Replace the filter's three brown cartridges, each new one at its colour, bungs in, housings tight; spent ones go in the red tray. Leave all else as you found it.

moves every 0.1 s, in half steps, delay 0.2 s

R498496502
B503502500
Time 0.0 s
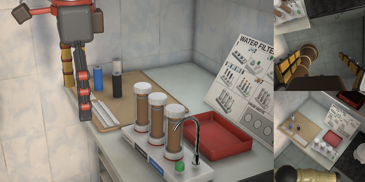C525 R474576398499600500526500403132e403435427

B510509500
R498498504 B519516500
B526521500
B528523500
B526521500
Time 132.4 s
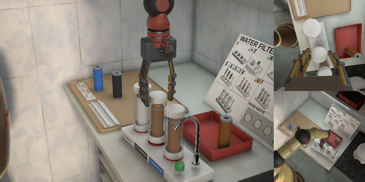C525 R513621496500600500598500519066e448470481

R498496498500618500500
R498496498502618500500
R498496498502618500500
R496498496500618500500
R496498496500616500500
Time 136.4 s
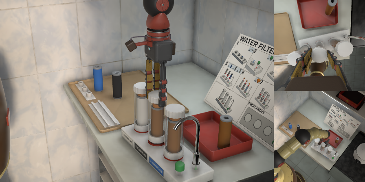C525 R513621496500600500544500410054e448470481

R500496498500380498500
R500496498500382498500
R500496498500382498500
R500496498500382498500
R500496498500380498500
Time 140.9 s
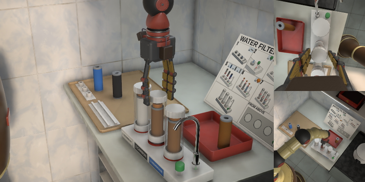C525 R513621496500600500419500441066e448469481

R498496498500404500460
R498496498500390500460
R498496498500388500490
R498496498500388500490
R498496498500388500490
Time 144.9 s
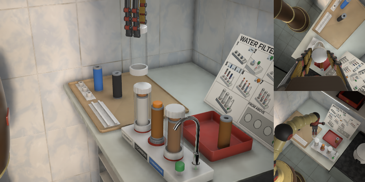C525 R498578528500600499546501589054e423445490

R482590535502530500500
R482598533502528500500
R482600533502528498500
R482598531502530498500
R482602523502528500500
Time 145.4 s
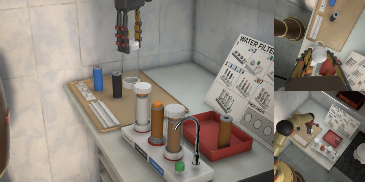C525 R493598541499600499568501573054e428455501

R489600515502526500500
R494588506500526498500
R498568500500524498500
R498544496502522498500
R498524496502520498500
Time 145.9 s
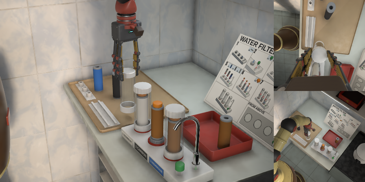C525 R490625548500600499585501553054e437472511

R498508496
R498500496500504500500
hold
hold
R498498498500500500514
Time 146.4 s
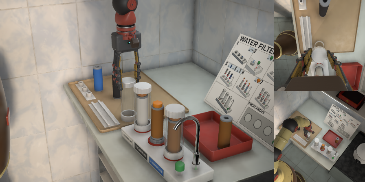C525 R489632548500600500591500541054e439476512

hold
hold
hold
hold
hold
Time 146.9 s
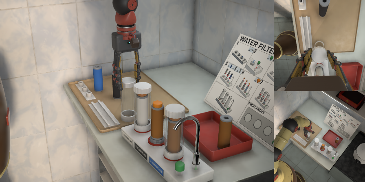C525 R490632548500600500591500541056e439477512

hold
hold
R500492496
R500476496
R500454496
R503430486
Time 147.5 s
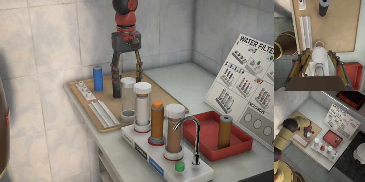C525 R490632548500600500591500541068e439476512

R510416473
R519422451
R528440432
R538464414
R544484407
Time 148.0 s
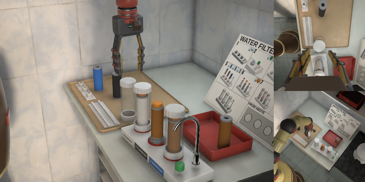C525 R492615542501600500591499541068e434465505

R544496403
R544498401
R543496399
R542496401
R538502412
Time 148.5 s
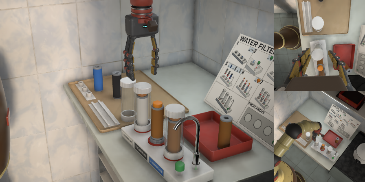C525 R503611518500600501591500541068e439462491

R531512426
R521522451
R512528473
R503520490
hold
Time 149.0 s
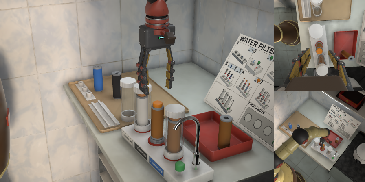C525 R513613497500600501591500541068e445465480

R496496500
R496496498
hold
hold
R500516498500500500485
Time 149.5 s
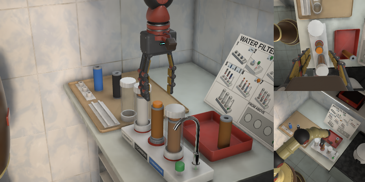C525 R513616496500600500591500541068e446466480

R498536500
R498554500
R500556498
R498548498
R498532498
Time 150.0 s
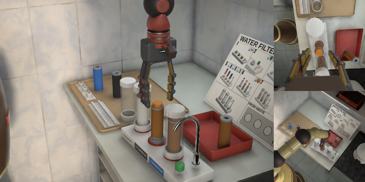C525 R514624496500600500591500541068e450471481

R496514498
hold
hold
hold
R498498498500500500460
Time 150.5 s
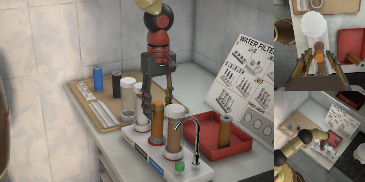C525 R513632496500600500591500541053e453477482

R500498498500500500460
R500496498500500500460
R498496498
R496496498500500500460
R498496498500500500460
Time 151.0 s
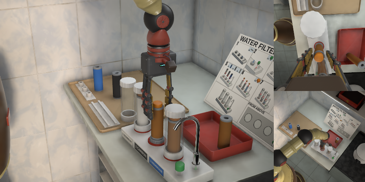C525 R514632496500600500591500541048e453477482

hold
hold
R498496498
hold
R498494498
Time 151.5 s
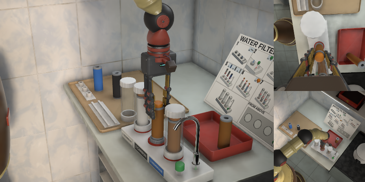C525 R514632496500600500591500541036e453477482

R498480498
R498460498
R498434498
R500418500
R510418503
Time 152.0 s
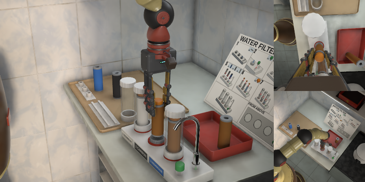C525 R514628496500600500591501541036e451474481

R522436507
R551462515
R575488525
R592512530
R596526532
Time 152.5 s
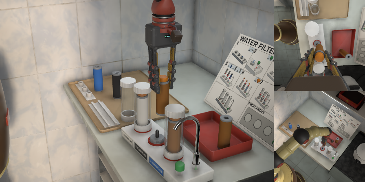C525 R519611498500600500591500541036e448466481

R594532532
R592534530
R590536530
R586538528
R563540520
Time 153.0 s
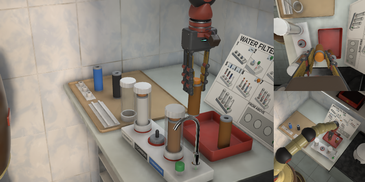C525 R545619507498600499591502541036e463487486

R537536512
R514518505
R502500498
R496494496
hold
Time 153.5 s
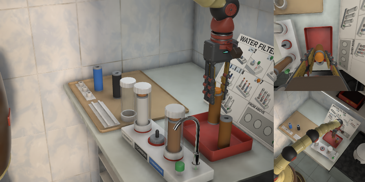C525 R560629512499600499591501540036e471507489

hold
hold
hold
R498496498
hold
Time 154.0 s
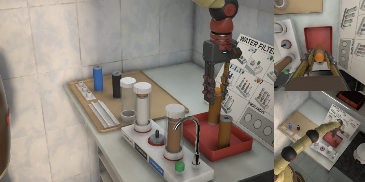C525 R560629512500600499591500540036e471507489

hold
R498518498
R498542498
R496558498
R498554498
R496540498
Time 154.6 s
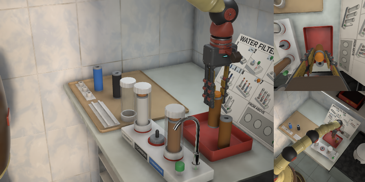C525 R560634512499600499591501540036e472511489

R496524498
hold
R496498498
hold
hold
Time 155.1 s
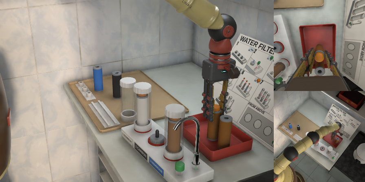C525 R560644512500600499591501540036e473519489

hold
R498496498
R496494498
hold
hold
hold
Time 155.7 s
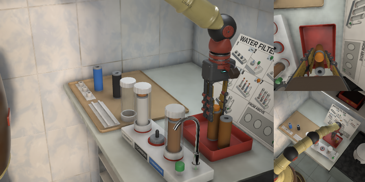C525 R560644512500600500591500540036e473519489

hold
R496496496500500500515
R496496496500500500512
hold
hold
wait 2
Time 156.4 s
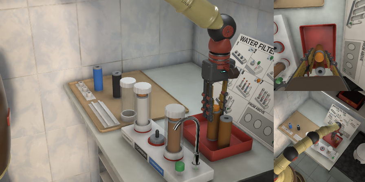C525 R560644512500600499591501540037e473519489

hold
hold
R498486498
R498470498
R498458498
R496458498
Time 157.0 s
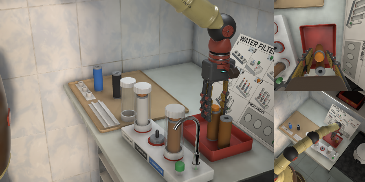C525 R560643512500600499591501540048e473518489

R496466498
R496482498
hold
hold
hold
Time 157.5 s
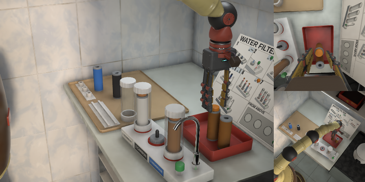C525 R560635512500600499591500540048e472512489

R496496498502500500460
R496494498502500500460
R496496496500500500460
hold
hold
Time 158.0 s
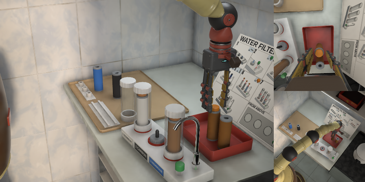C525 R560635512500600500591500540048e472512489

R498496500500500498460
R498496498500500498460
hold
hold
hold
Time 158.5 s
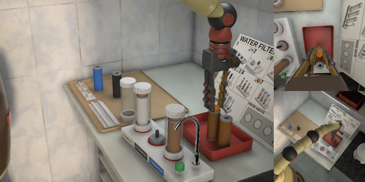C525 R560636512500600500591500541028e471511489

hold
hold
R496488498
R496474500
R492458503
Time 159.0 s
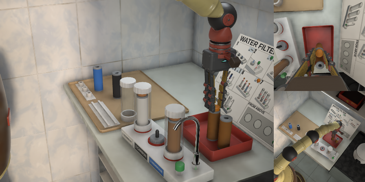C525 R560636512500600500591500541027e471511489

R485448511
R468454526
R449468547
R430482562
R421488573
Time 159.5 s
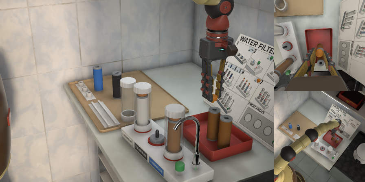C525 R557626515501600500591499541027e468502490

R419488577
R419490575
R419490573
R419490573
R419490575502500502500
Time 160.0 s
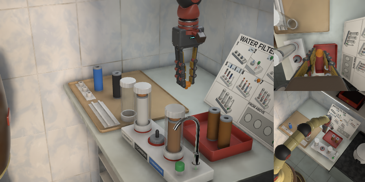C525 R537623535501600499591499541027e458490501

R417490575
R419490575
R421488575
R417492573
R419490575
